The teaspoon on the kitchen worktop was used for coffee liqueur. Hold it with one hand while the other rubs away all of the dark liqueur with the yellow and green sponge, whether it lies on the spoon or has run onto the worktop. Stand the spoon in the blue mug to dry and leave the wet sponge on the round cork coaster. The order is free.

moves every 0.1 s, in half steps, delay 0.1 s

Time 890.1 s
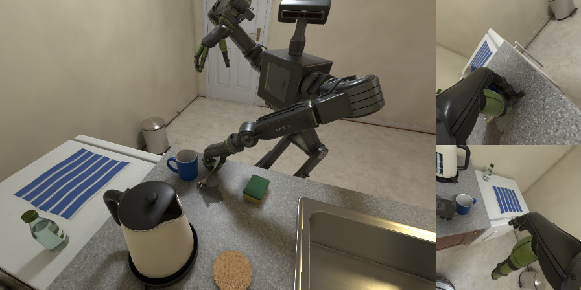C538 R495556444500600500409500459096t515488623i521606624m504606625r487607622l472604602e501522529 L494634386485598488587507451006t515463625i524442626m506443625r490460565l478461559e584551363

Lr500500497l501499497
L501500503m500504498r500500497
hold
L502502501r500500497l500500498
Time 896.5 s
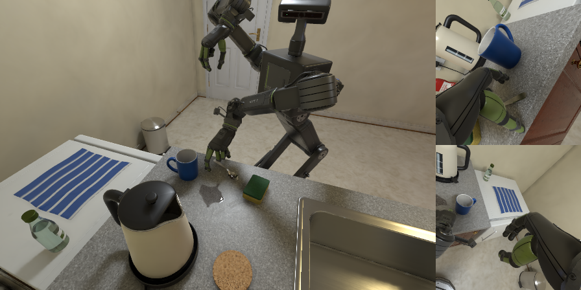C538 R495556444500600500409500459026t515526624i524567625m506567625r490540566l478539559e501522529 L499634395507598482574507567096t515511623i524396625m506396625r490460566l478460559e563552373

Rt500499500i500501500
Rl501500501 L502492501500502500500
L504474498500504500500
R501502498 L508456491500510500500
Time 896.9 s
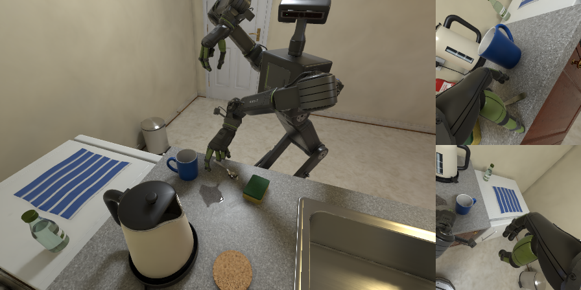C538 R495556444500600500409500459027t515525624i524567625m507568625r490541566l479539560e501522529 L499633395507598482574507566096t515511623i524396625m506396625r490460566l479461559e564551372

R502516489498496499500 L515442484498518499500
R503530478498494499500 L521442478494524498500
R502540468498494499500 L528462475489530498500
R500546464498492499500 L535484475488532497500
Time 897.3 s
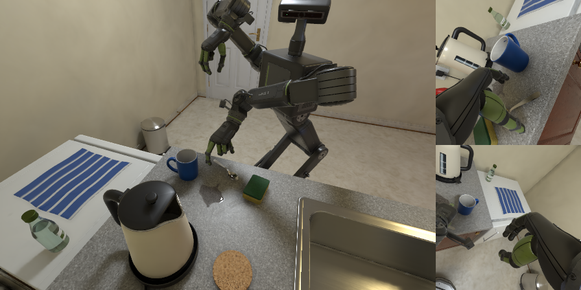C538 R495559442501600499410500457027t515525624i524568625m507568625r490541566l479539560e500524527 L501622391505598480582508557096t515511623i524396625m506396625r490460566l479461559e573546369

R499550461497492498500 L537494476488534497500
R500552460496492499500 L537494476485534497500e565502481
R501554458496490499500 L537494476485534497500e566498486
R501558458497490498500 L537494476485534497500
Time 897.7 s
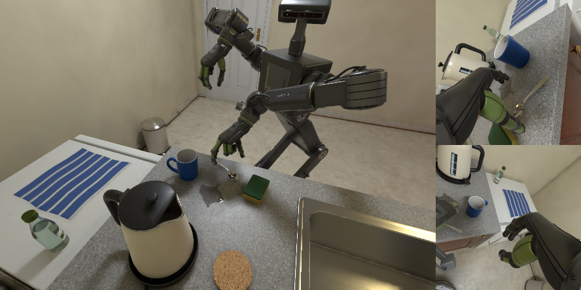C538 R495571432502600497412500452027t515525624i524568625m507568625r490541566l479539560e497529520 L509620385501595469594510534096t515511623i524396625m506396625r490460566l479461559e588546364

R501556458497490498500 L538494475485534497500
R502556456497490498500 L538496475486534496500
R500556457496490499500 L538496475486534496500
R500556457496490499500 L538494475486534496500
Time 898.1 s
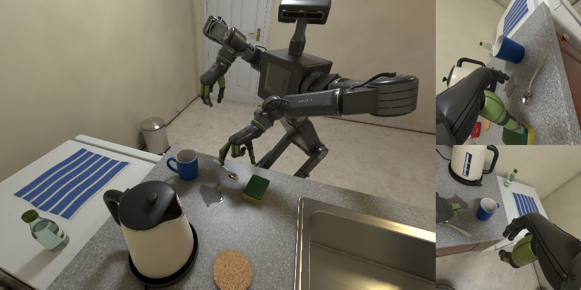C538 R495584422504600496416501445027t515525624i524568625m507568625r490541566l479539560e495536513 L517619379493591460599510507096t515511623i524396625m506396625r490460566l479461559e605550361

R501556458498490499500 L540494476485534497500
R501556458498490499500 L540494476485534497500
R500554460496492499500 L538496475486532496500
R501550462496492499500 L535496475486532496500
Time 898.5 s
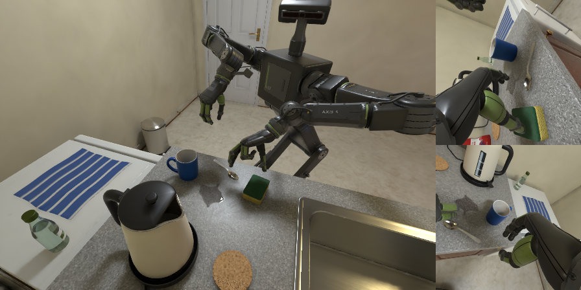C538 R495598410505600495422501438027t515525624i524568625m507568625r490541566l479539560e493546503 L526618372483586452597507477096t515511623i524396625m506396625r490460566l479461559e629569361

R501544465497492498500 L533496479486534496500e556646524
R501540469497492498500e499542473 L532496480488532497500e541620532
R499534476e495548478 L528498483489524498500
R499526483497496501500e496546481 L522498488491516499500
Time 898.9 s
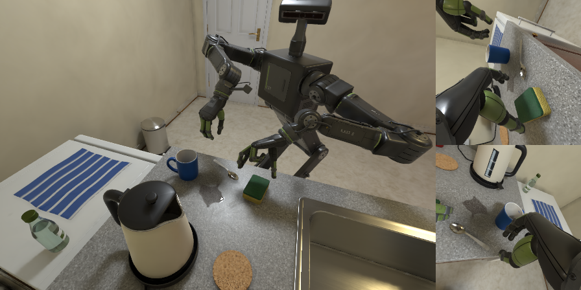C538 R495607403507600493425501434027t515525624i524568625m507568625r490541566l479539560e493552498 L532618367474583450590503457096t515511623i524396625m506396625r490460566l479461559e637591365

R501512491 L510496495494508498500
hold
R501496503
L501498503500500500500
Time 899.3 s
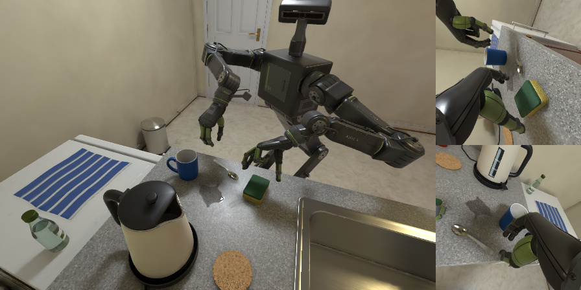C538 R495611400507599492426500433027t515525624i524568625m507568625r490541566l479539560e493558496 L534617365470581449587500450096t515511623i524396625m506396625r490460566l479461559e640597368

hold
hold
hold
hold
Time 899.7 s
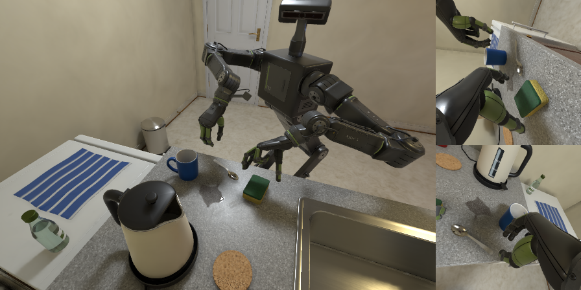C538 R494611400507599492426500433027t515525624i524568625m507568625r490541566l479539560e492558496 L534618365470581449587500450096t515511623i524396625m506396625r490460566l479461559e640597368

R501496506
R501494506
hold
hold
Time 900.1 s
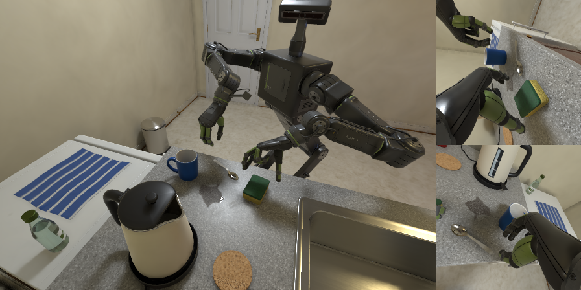C538 R494610400507599492426500433027t515525624i524568625m507568625r490541566l479539560e492558496 L534618365470581449587500450096t515511623i524396625m506396625r490460566l479461559e640597368

R502498504
Lr500500501
Li499499500r500502505l500500502
Lt500501500i498499500m499499500r499498528l501503515
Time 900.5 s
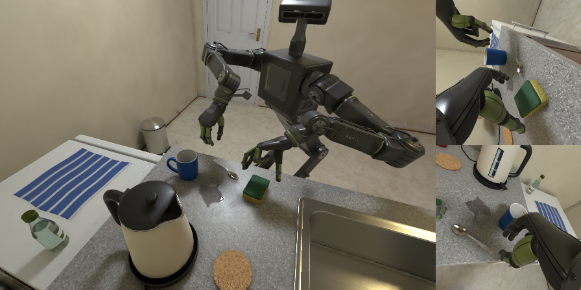C538 R495610401507599492426500433027t515525624i524568625m507568625r490541566l479539560e492558497 L534618365470581449587500450096t515511623i524396625m506396625r491460566l479461559e640597368

Li498499499m498498500r496471551l498488540
Lm498498500r495440548l493454546
Lt500501500r497442526l492434525
Lr501462505l492449503
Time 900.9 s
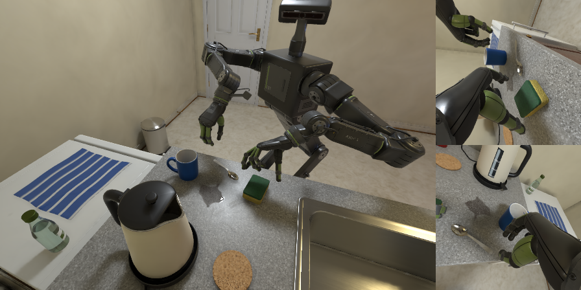C538 R495610401507599492426500433027t515525624i524568625m507568625r490541566l479539560e492558497 L534618365470581449587500450096t515512623i522398625m505394625r487434618l477449601e640597368

Lr502483498l500478494
Lt500498500i500498499m500502500r501495499l501495498
L504510505496500502500t500488501i500509499m500512500r500509499l502510504
L506530506488500507500t500484501m500512500
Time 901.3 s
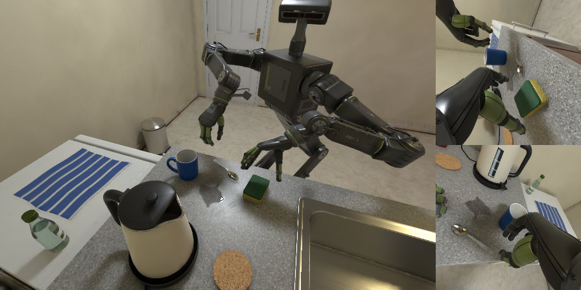C538 R495610401507599492426500433027t515525624i524568625m507568625r490541566l479539560e492558497 L534618365470581449587500450096t515511623i521400626m504395625r488395622l472400604e640598368

L506546509482500510500t500485501i500508499m500512500r500510499l500512503
L507554512482500510500t500487500i500510499m500512500r500511500l499512501
L505550510483502511500t500486500i500513500m500512500r500512500
L505540508485502509500t500487500i500513500m500512500r500512500
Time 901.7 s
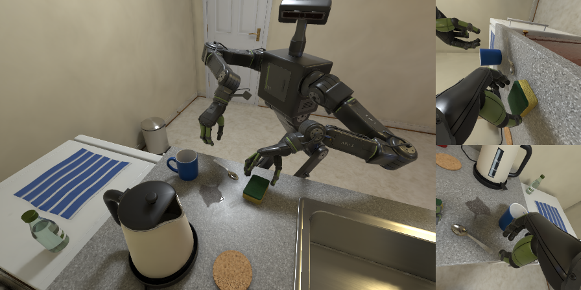C538 R495610401507599492426500433027t515525624i524568625m507568625r490541566l479539560e492558497 L535627366466573441587500450068t515494624i521411625m504410625r487409621l473417611e644606374

L505526508491500503500t500489500i500513500m500512500r500512500l500500499
L504512505497500501500t501500500i500501500m499500500r500506500
Lt503483497i500510499m500503499r500505500l500502500
Lt505467491i500518497m500508498r500503500l500503500
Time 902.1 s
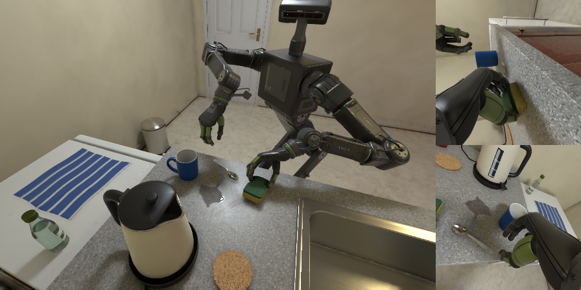C538 R495610401507599492426500433027t515525624i524568625m507568625r490541566l479539560e492558496 L535632367462567436586501449048t513485624i520421625m504422625r487423622l472421609e647612379

Lt506458486i500525495m500512497
L502504501t506464486i500523494m500513497r500504500l500504500
Lt505475490i500520495m500511498r500507500l500507500
Lt504488497i500516497m500508500r500507500l500507500
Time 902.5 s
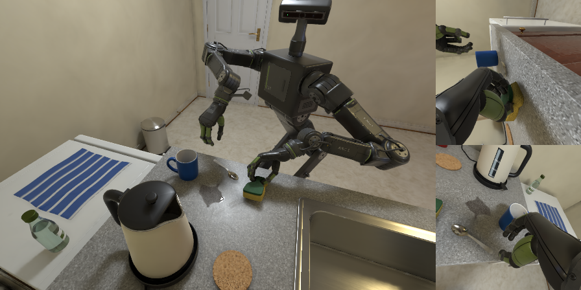C538 R495610401507599492426500433027t515525624i524568625m507568625r490541566l479539560e492558496 L535632366461566436586501449017t513461619i520429624m504429623r487427622l472425610e647612379

Lt504497500i501512498m500504500r500506500l500506500
Lt504500501i501509499m500503500r500505500l500505500
Lt504501501i501507499r500504500l500504500
Lt504500501i500506499m500502500
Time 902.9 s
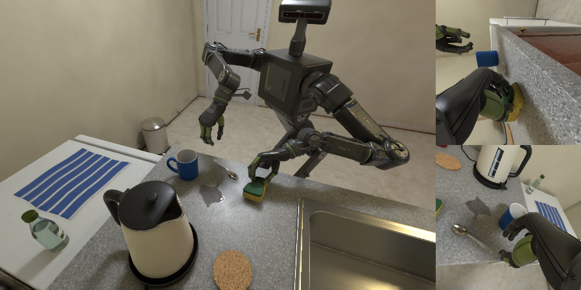C538 R495610401507599492426500433027t515525624i524568625m507568625r490541566l479539560e492558496 L535631367461566436586501449021t511467622i521431625m504432624r487436622l472434610e647612379

Lt504500501i500505500m500501501
Lt504499500
hold
Lt503496500i501506499r500501500
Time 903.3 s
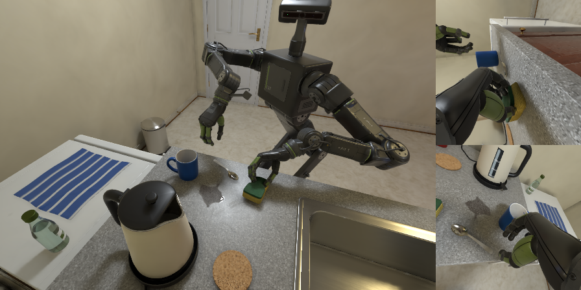C538 R495610401507599492426500433027t515525624i524568625m507568625r490541566l479539560e492558496 L535631367461566436586501449030t512475624i520429626m504431626r487437622l472435610e647612379

Lt503496500
L504496493501502496500i501505499m500502499
L504476483499506494500
L505470482498514492500t503495499
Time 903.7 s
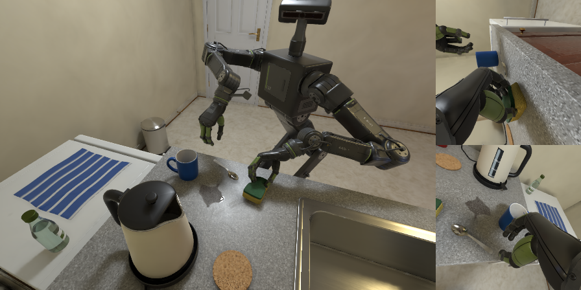C538 R495610401507599492426500433027t515525624i524568625m507568625r490541566l479539560e492558496 L535630366461567436585500448033t513477625i521428626m504431626r487438622l472435610e647609377

L507478486500524488500
R502500501 L508488491499530487500
R503504502e499514494 L508492495497532486500
R508512498500502500500e499526490 L508494495497532486500
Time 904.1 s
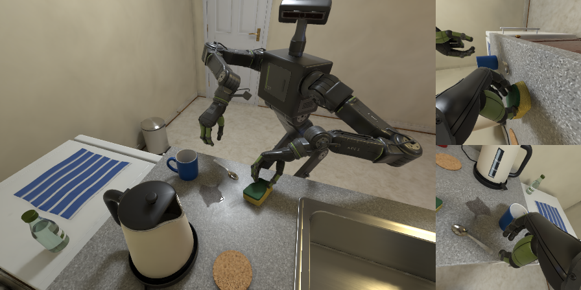C538 R495611400507599492426500433027t515525624i524568625m507568625r490541566l479539560e492559496 L536627363456570443574493433031t515476625i522429626m504432625r487438622l472435610e648600374

R510520492500504500500e502538482 L508494495496532488500
R515528488500506500500e506542476 L509496494496532488500
R517532485500506500500e510540473 L509496494499532487500
R517532485500506500500 L506494494499532487500
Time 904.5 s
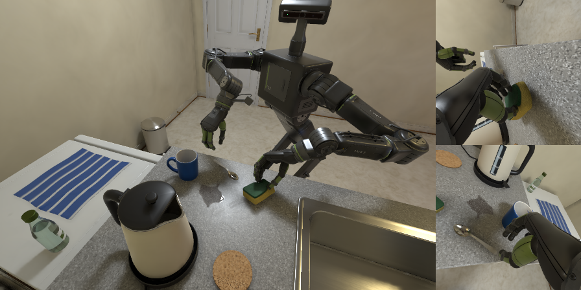C538 R497615398507599492424500435027t515525624i524568625m507568625r490541566l479539560e493565493 L538627362451573452557485419030t515476625i522429626m504432625r487438622l472435610e646597372

R518532488498506499500 L506494494497532486500
R515530488500506500500e513524480 L508496495497532486500
R515528488500506500500e513538480 L508496495497532486500
R514524490e512538482 L506496494498530489500
